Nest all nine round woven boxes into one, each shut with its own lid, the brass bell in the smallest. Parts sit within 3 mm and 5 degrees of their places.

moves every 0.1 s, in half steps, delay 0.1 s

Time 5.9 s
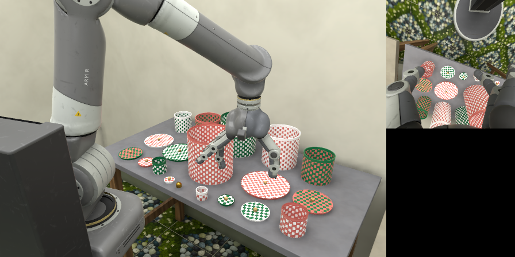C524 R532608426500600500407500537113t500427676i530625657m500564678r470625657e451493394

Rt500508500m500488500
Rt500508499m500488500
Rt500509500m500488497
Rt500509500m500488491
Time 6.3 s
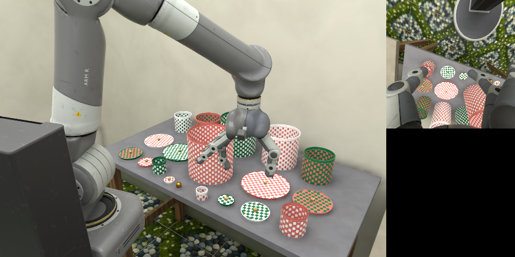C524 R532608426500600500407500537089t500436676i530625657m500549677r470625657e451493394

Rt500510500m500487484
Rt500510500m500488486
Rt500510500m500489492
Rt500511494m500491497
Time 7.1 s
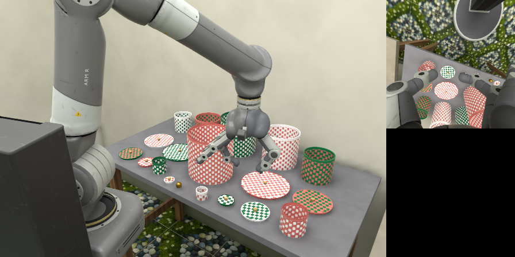C524 R532608426500600500407500537040t500463662i530625657m500526660r470625657e451493394

Rt500508496
Rt500505499
Rt500495504i500499501m500496499r500499501
Rt500502501i500500501m500500499r500500501
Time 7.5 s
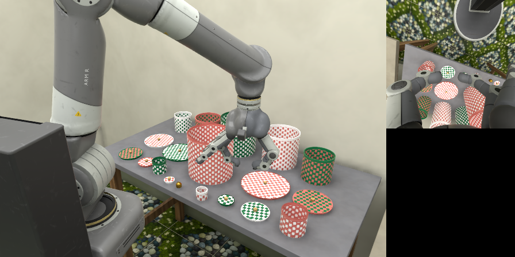C524 R532608426500600500407500537032t500470658i530625657m500525660r470625657e451493394

Rm500501500
hold
hold
R499484502i500501499r500501499
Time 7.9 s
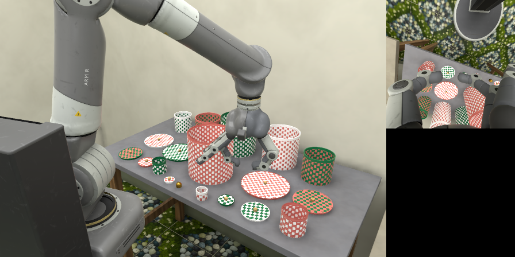C524 R532608426500600500407500537031t500472658i530624658m500526660r470624658e451493394

R496472507
R481478526500496500500
R468496547500492500500
R457524562500490500500
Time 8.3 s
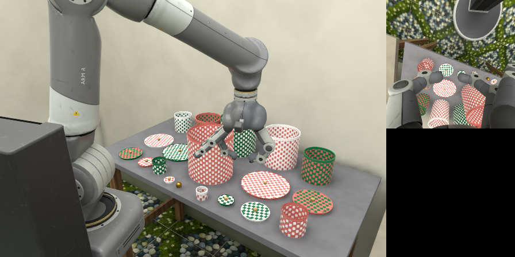C524 R529604432500600500406500535030t500472658i530623658m500526660r470623658e447493396

R453544569500490500500
R452552571500490500500
R452552571500488500500
R450552570502488501500
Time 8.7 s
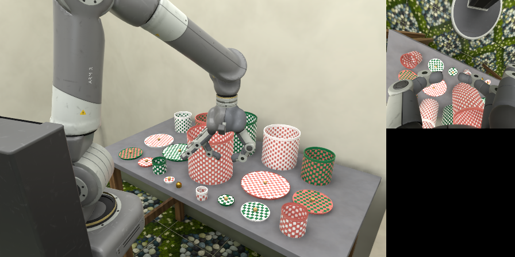C524 R518615448500600499404501527030t500472658i530623658m500526660r470623658e451494398

R450552570502490501500
R452550571502490501500
R452550571502488501500
R452552571502488501500
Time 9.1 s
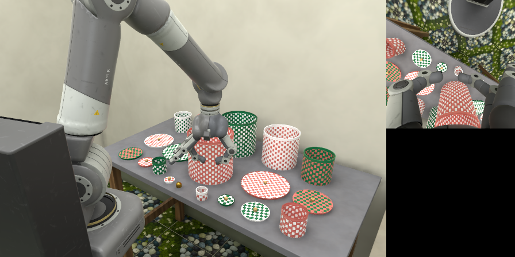C524 R508625462500600499402500520030t500472658i530623658m500526660r470623658e457495401

R452552571502488501500
R452550571501488498500e550524539
R450550570501488498500e546528546
R452552571502490501500
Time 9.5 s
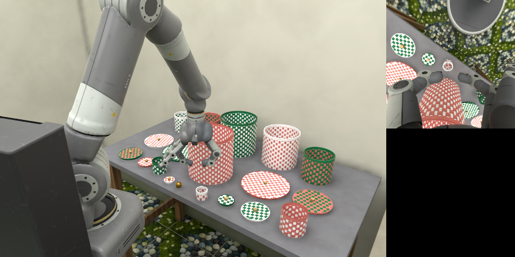C524 R496638480500600499400500510030t500472658i530623658m500526660r470623658e471502412

R452552573502490501500
R452550571502488501500
R453550569503488499500
R457550562503490499500
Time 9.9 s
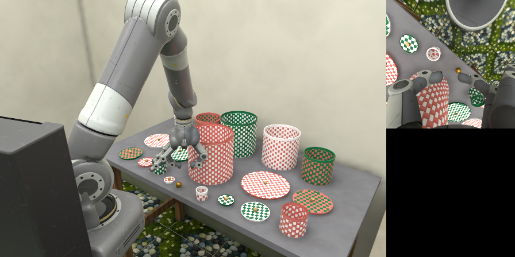C524 R485650496500600499400500501030t500472658i530623658m500526660r470623658e478510428

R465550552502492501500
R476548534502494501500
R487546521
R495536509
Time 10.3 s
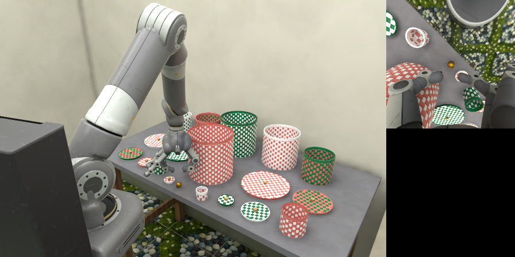C524 R479661504500600499400500497030t500472658i530623658m500526660r470623658e480518439

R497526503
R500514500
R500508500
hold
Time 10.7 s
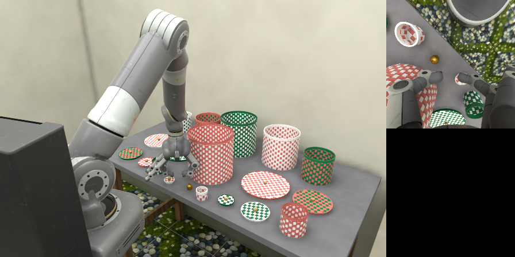C524 R479665505500600500400500497030t500472658i530623658m500526660r470623658e481520441

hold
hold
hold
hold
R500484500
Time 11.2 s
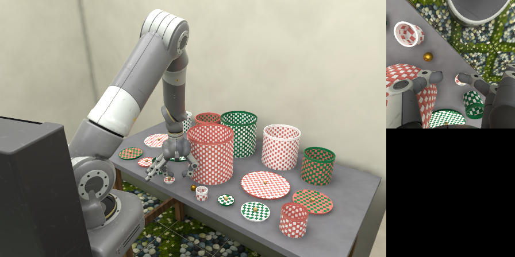C524 R479665505500600500400500497030t500472658i530623658m500526660r470623658e481520441

R503468499
R505450497
R510440495500504500500
R531442487498514499500
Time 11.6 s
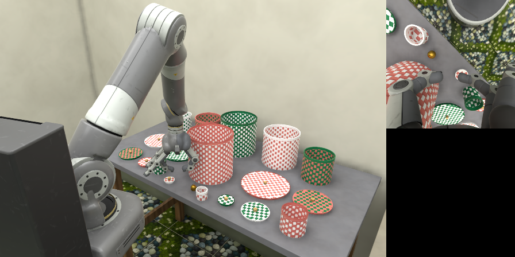C524 R480657505500600500400500497030t500472658i530623658m500526660r470623658e480517438

R550454480498522499500
R555484480500524500500
R548514482500522500500
R531534489500512500500
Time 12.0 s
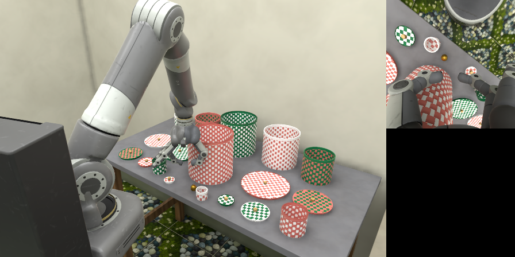C524 R491651500500600500401500515030t500472658i530623658m500526660r470623658e480512430

R514544494500504500500
R503550497
R500548500
R500536500
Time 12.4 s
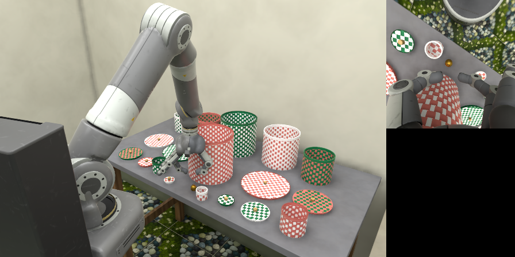C524 R493660499500600500401500517030t500472658i530623658m500526660r470623658e483516433

R500524500
R500514500
R500508500
hold
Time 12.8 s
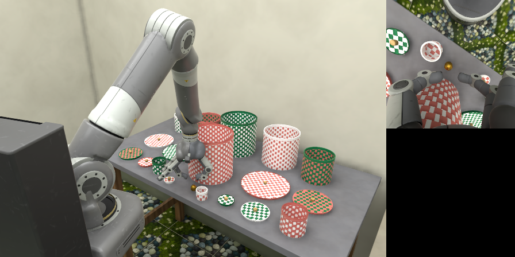C524 R493665499500600500401500517030t500472658i530623658m500526660r470623658e485520437

hold
hold
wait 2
R503512499
R506522496
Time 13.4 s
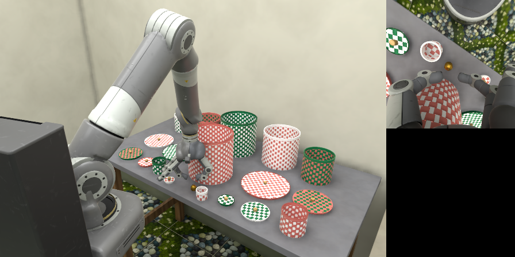C524 R493666499500600500401500517030t500472658i530623658m500526660r470623658e485520437

R503524497499502502500
R501520498
R501520498
R500520500
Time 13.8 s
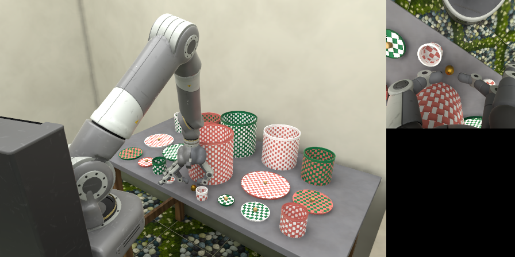C524 R494671499499600500402499518030t500472658i530623658m500526660r470623658e487523439

R500520500
R501516498
R502508501
R500502500
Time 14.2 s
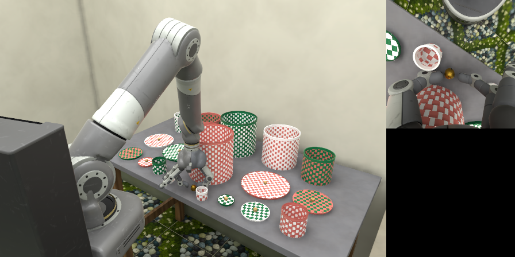C524 R494674499499600500402499518030t500472658i530623658m500526660r470623658e488525441

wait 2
Rt500504500m500496500
Rt500505500m500495500
Rm500495500
Rt500504500m500495500
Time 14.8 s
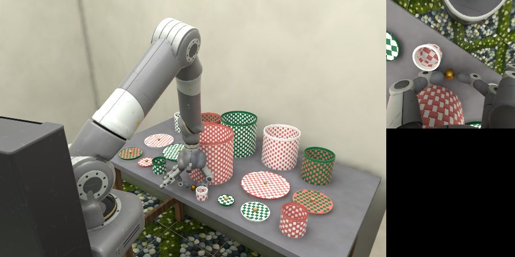C524 R494675499500600500402500517023t500475658i530623658m500522660r470623658e488525441

Rm500495500
Rt500503500m500495500
Rt500504499m500495500
Rt500500499m500499499
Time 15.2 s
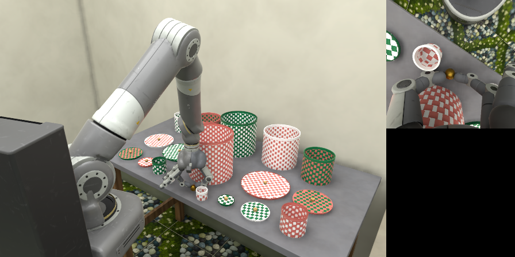C524 R494674499500600500402500517016t500478659i530623658m500517660r470623658e488525441

Rt500501498i500499501m500497498r500499501
Ri500497503r500497503
Rt500502499i500496504m500496499r500496504
Ri500496504r500496504
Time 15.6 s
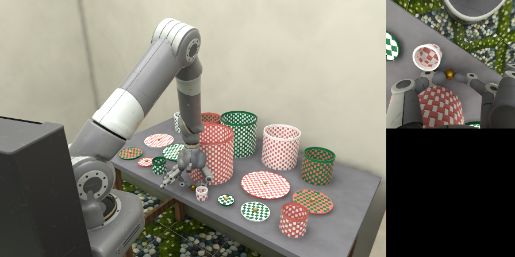C524 R494674499500600500402500517016t500478658i530622660m500517660r470622660e488525441

hold
hold
R500488500i500497502m500496498r500497502
R500474500i500496503r500496503
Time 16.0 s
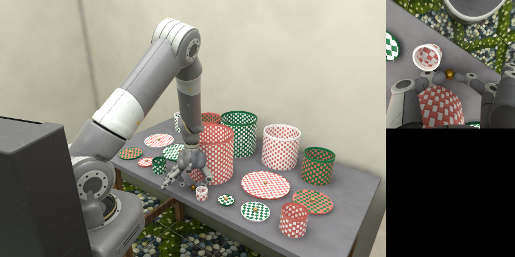C524 R494674499499600500402500517016t500477658i530617663m500517661r470617663e488525441

R500460500
R500448500i500496502r500496502
R500430500
R501420496i500497502r500497502
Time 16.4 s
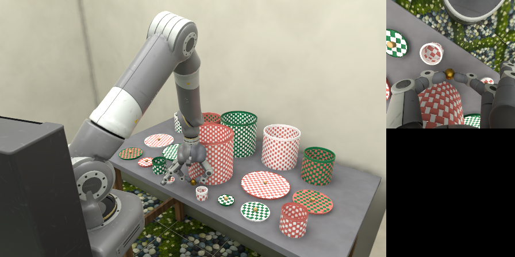C524 R494666499500600500402500517016t500477658i530613666m500517661r470613666e486520437

R509430486
R519450473
R528492459
R532530452
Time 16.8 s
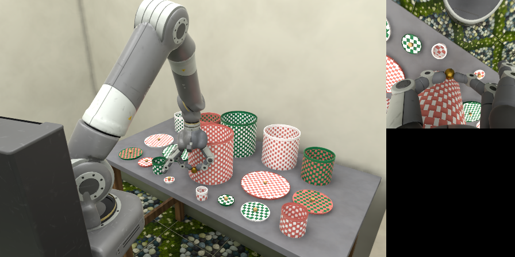C524 R497651494500600500402500517016t500477658i530610668m500517661r470610668e481511426

R527544460
R519542474
R507538485
R502536492
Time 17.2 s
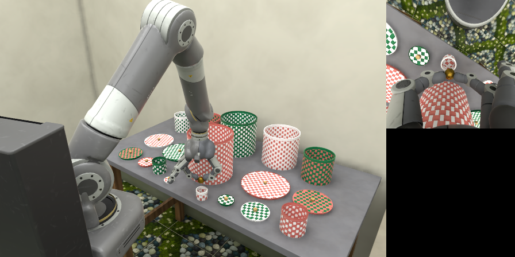C524 R502660486499600500402499517016t500477658i530610668m500517661r470610668e486515426

R503532497
R500524500
R500514500
R500506500
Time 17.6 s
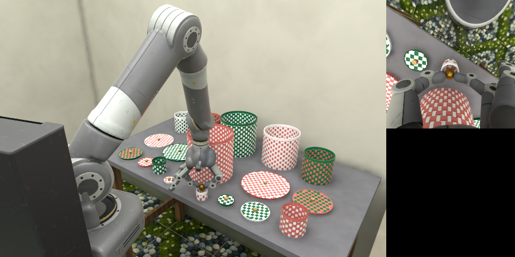C524 R502666486499600500402499517016t500477658i530610668m500517661r470610668e488518429

R500502500
hold
hold
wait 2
R500506500
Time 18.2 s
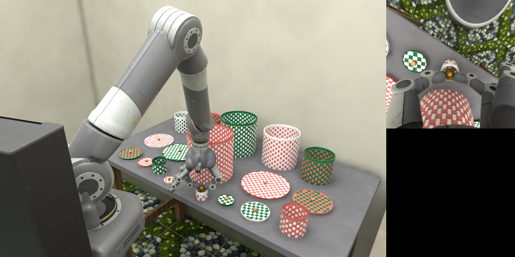C524 R502667486500600500402500518016t500477658i530610668m500517661r470610668e488518429

R499512502
R499510502
hold
hold
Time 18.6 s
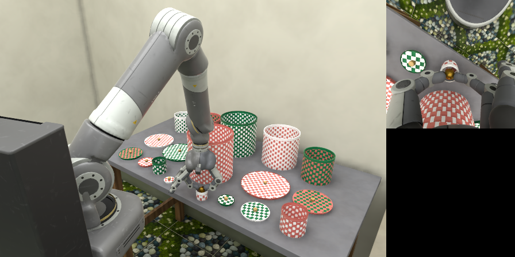C524 R502668486500600500402500517016t500477658i530610668m500517661r470610668e489519430

hold
Rt500502500m500497498
Rt500501500m500499499
Rt500499500m500501500
Rt500497500m500502500
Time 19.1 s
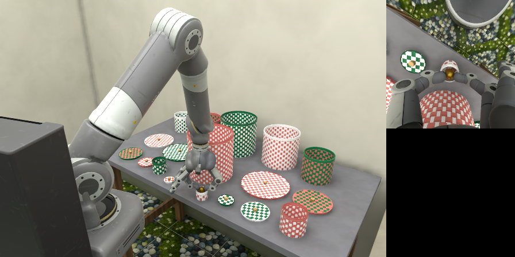C524 R502668486500600500402500517016t500477658i530610668m500517660r470610668e489519430

Rm500503500
Rt500497500
hold
Rt500498500
hold
